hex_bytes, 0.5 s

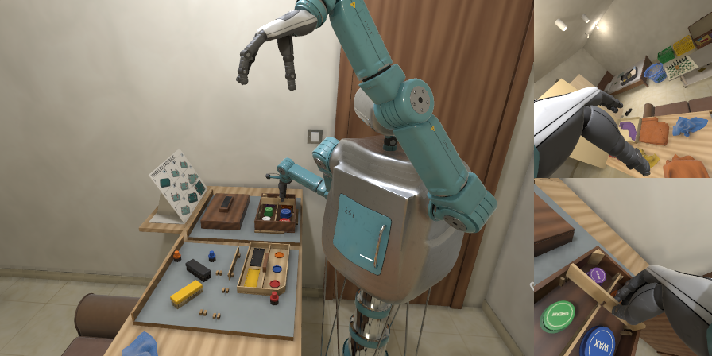R 73 755 1508, -4 99 -13, 10 13 99, 0, tips 16 38 124, 24 53 126, 6 53 125. L 2 72 661, -17 98 -10, 83 19 52, 96, tips 15 12 123, 21 -106 124, 4 -106 125. Base. Camera 847, 0 39 92, 100 1 0

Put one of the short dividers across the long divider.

7FD7B085E60E7F57F2FFF800800800800800800800800800800800800800800800000800800800800800800800800800800800800
